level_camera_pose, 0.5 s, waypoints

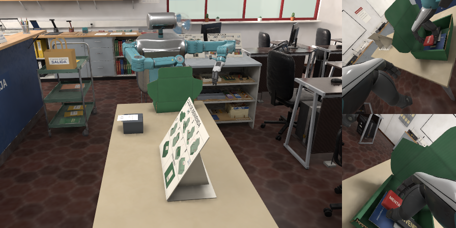R 82 613 1832, 0 100 0, 18 0 -98, 40, tips 15 8 124, 21 63 126, 4 63 126. L 308 553 1888, 0 100 0, 36 0 93, 66, tips 15 -6 124, 21 -88 125, 4 -87 125. Base. Camera 715, 0 39 92, 100 0 0
R521653708500600500518500402040t500500500i500500500m500500500 L577638722500600500536500593066t500500500i500500500m500500500 B500500500

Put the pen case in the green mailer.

R523671706501600498518498402026t501514499i500493497m499495498
